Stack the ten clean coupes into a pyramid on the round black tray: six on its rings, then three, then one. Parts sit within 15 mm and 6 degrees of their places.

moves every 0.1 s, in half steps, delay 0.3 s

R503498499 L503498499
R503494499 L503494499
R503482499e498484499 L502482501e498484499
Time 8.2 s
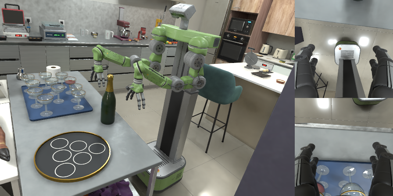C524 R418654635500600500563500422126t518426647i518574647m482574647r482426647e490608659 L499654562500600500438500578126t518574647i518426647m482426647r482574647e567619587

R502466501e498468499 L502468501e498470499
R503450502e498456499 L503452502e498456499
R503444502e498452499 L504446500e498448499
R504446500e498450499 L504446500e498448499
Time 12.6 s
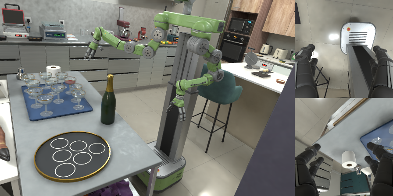C524 R382625710466594501497500400105t518439646i518560647m482560647r482440647e475586689 L580684590500600500437500578126t518574647i518426647m482426647r482574647e647602623

R505496499 L503500499
L504500498
R504496498
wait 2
B502501502
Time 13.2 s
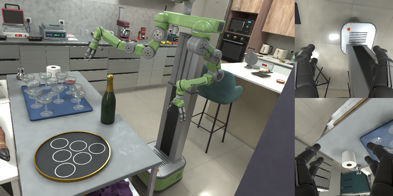C524 R382625710465594501497500400105t518439646i518560647m482560647r482440647e475586689 L580684590500600500438500578126t518574647i518426647m482426647r482574647e646601623

B509505508
B520510517
B532516526
B541520533
B549525540
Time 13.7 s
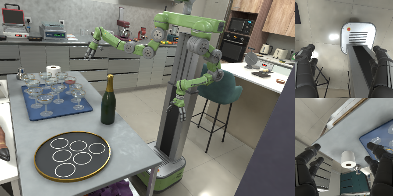C524 R381625708465594500498499400105t518439646i518560647m482560647r482440647e474586686 L580684589500600500437500578126t518574647i518426647m482426647r482574647e646601623

B554528545
R502498497 B558531548
B559532550
B559532550
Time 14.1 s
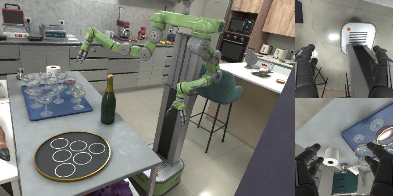C524 R370625674466594497507500400105t518439646i518560647m482560647r482440647e464586661 L578684574500600500430500572126t518574647i518426647m482426647r482574647e640602614

B556530548
B553528545
B547524539
B539519532
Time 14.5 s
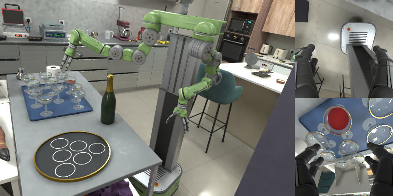C524 R358625619466594493521500402105t518439646i518560647m482560647r482440647e454586620 L578684549500600500421500561126t518574647i518426647m482426647r482574647e634601598

B529515525
B518510516
B508504507
hold
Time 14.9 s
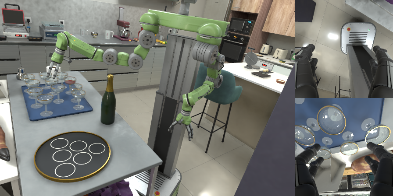C524 R354625573467594489532500405105t518439646i518560647m482560647r482440647e449586586 L581684528500600500415500552126t518574647i518426647m482426647r482574647e631601584

hold
hold
hold
hold
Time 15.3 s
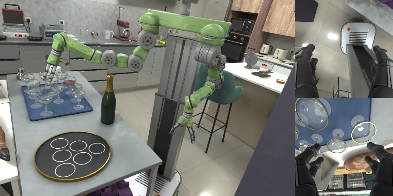C524 R354625562468594488534500406105t518439646i518560647m482560647r482440647e448586578 L582684524500600500413500549126t518574647i518426647m482426647r482574647e631601581

hold
hold
hold
hold
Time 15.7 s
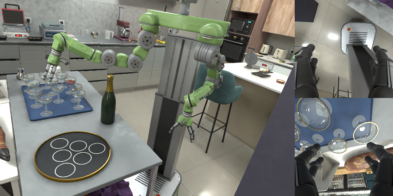C524 R354625563468594488534500406105t518439646i518560647m482560647r482440647e448586578 L582684525500600500413500549126t518574647i518426647m482426647r482574647e631601581

hold
E492500
E468500
E436500
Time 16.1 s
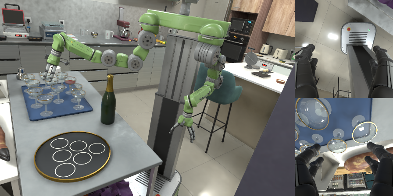C524 R354625562468594488534500406105t518439646i518560647m482560647r482440647e448586578 L582684525500600500413500549126t518574647i518426647m482426647r482574647e631601581

E407500
E394500
E404500
E432500
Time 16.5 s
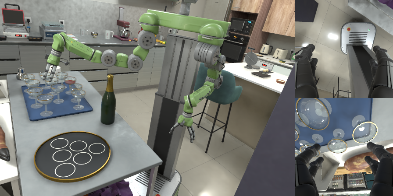C524 R354625563468594488534500406105t518439646i518560647m482560647r482440647e448586578 L582684525500600500413500549126t518574647i518426647m482426647r482574647e631601581

hold
hold
hold
hold
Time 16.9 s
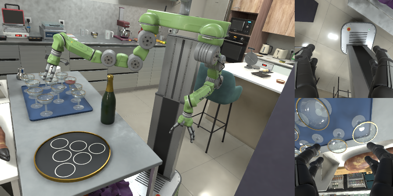C524 R354625563468594488534500406105t518439646i518560647m482560647r482440647e448586578 L582684525500600500413500549126t518574647i518426647m482426647r482574647e631601581

hold
hold
R503492503
R503488510500502500500i500501500m500501500r500499500
R502494529500506500500
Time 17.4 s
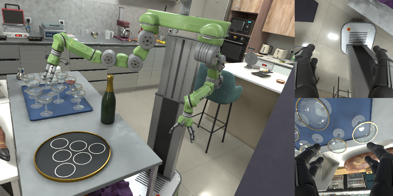C524 R354625563468594488534500406105t518439646i518560647m482560647r482440647e448586578 L582684525500600500413500549126t518574647i518426647m482426647r482574647e631601581

R502508548500510500500
R501528566500512500500
R502542575500514500500
R503554578500514500500
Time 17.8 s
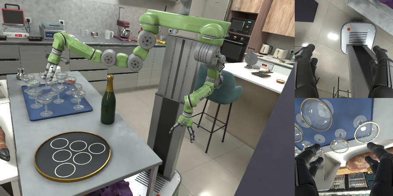C524 R354624566468594489532500405105t518439646i518561647m482561647r482439647e448586578 L582684525500600500413500549126t518574647i518426647m482426647r482574647e631601581

R503556572502514501500
R503556556502510501500
R501548539501508503500
R502538518
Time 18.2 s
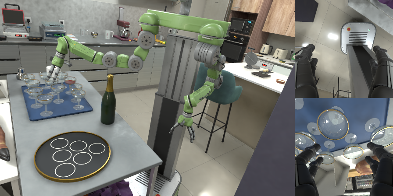C524 R354634582467594492523499403105t518439646i518561647m482561647r482439647e449590584 L582684525500600500413500549126t518574647i518426647m482426647r482574647e631601581

R502524505
R502510501500500500500
hold
hold
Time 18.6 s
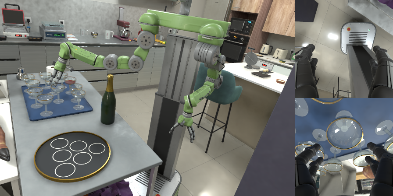C524 R354643589466594494518500402105t518439646i518561647m482561647r482439647e451595587 L582684525500600500413500549126t518574647i518426647m482426647r482574647e631601581

R503500499
R505500498
R518502496
R531504497
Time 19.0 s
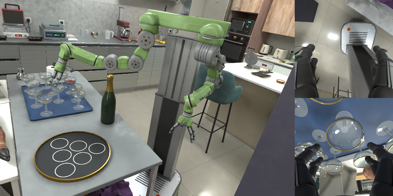C524 R353644589466594494518500402105t518439646i518561647m482561647r482439647e451595587 L582684525500600500413500549126t518574647i518426647m482426647r482574647e631601581

R527514497
R511524498
R503534499
R500542500t500504501i500497500m500497500r500503500
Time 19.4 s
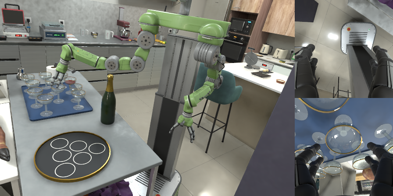C524 R357645588466594494518500402105t518439646i518561647m482561647r482439647e454597587 L582684525500600500413500549126t518574647i518426647m482426647r482574647e631601581

R500538500t500509501i500492500m500492500r500508500
R502526501t500512500i500488500m500488500r500512500
R503510499t500509500i500488500m500488500r500512500
Rt500503500i500495500m500495500r500505500
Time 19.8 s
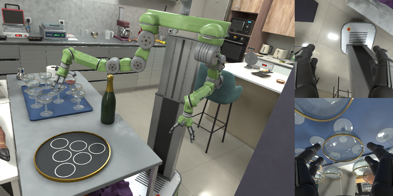C524 R358653588466594494518500402102t518441647i518559647m482559647r482441647e455600587 L582684525500600500413500549126t518574647i518426647m482426647r482574647e631601581

Rt500497501i500495501m500496501r500504501
Rt500503501i500487500m500488500r500512500
Rt500510500i500478499m500479499r500521499
R502496501
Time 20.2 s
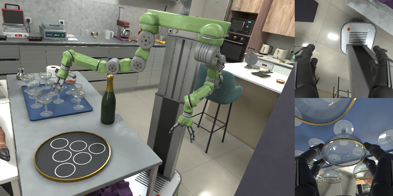C524 R358655588466594494518500402085t518449647i518550646m482549647r482450647e456601587 L582684525500600500413500549126t518574647i518426647m482426647r482574647e631601581

R502486501i500481499m500483499r500522499
R503472499i500482499
R501444496
R502422494
